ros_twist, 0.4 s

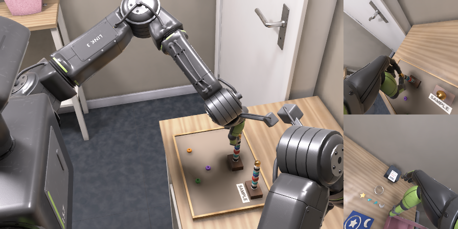R 572 -195 305, 0 0 -100, 100 0 0, 96, tips 15 -12 123, 21 106 124, 4 106 125, -13 107 122, -28 104 102. L 518 186 115, 0 0 -100, -50 -86 0, 1, tips 18 -34 106, 19 -58 108, 7 -43 66, -10 -40 59, -21 -40 54. Base. Camera 271 -485 853, 9 73 -67, 98 -17 -5

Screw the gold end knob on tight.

right_twist: {linear: {x: 0.001, y: 0.001, z: 0.000}, angular: {x: 0.00, y: 0.00, z: 0.00}}
right_gripper: {position: 0.096}
right_thumb: {thumb_x: 0.000, thumb_y: 0.000, thumb_z: 0.000}
right_index: {index_x: 0.000, index_y: 0.000, index_z: 0.000}
right_middle: {middle_x: 0.000, middle_y: 0.000, middle_z: 0.000}
right_ring: {ring_x: 0.000, ring_y: 0.000, ring_z: 0.000}
right_little: {little_x: 0.000, little_y: 0.000, little_z: 0.000}
left_twist: {linear: {x: 0.003, y: 0.000, z: -0.002}, angular: {x: 0.01, y: 0.01, z: -2.08}}
left_gripper: {position: 0.000}
left_thumb: {thumb_x: 0.000, thumb_y: 0.000, thumb_z: 0.000}
left_index: {index_x: 0.000, index_y: 0.000, index_z: 0.000}
left_middle: {middle_x: 0.000, middle_y: -0.003, middle_z: -0.008}
left_ring: {ring_x: -0.002, ring_y: -0.004, ring_z: -0.004}
left_little: {little_x: -0.001, little_y: -0.003, little_z: -0.005}
cmd_vel: {linear: {x: 0.000, y: 0.000}, angular: {z: 0.000}}
